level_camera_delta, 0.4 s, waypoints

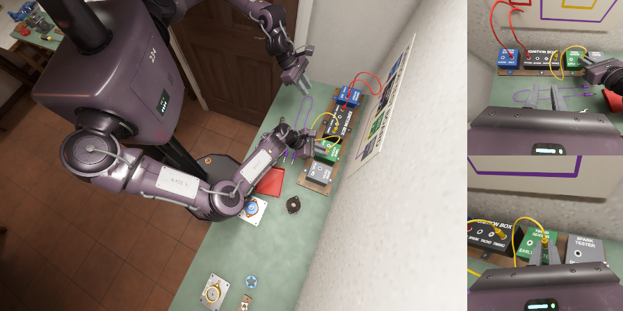R 234 821 338, 81 57 -13, -15 -1 -99, 10. L 175 697 551, 52 79 -32, -52 0 -86, 23. Base. Camera 1759, -14 91 38, 99 16 0

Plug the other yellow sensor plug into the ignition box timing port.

R499521496499499503490 L501501500500500500500 B500499500
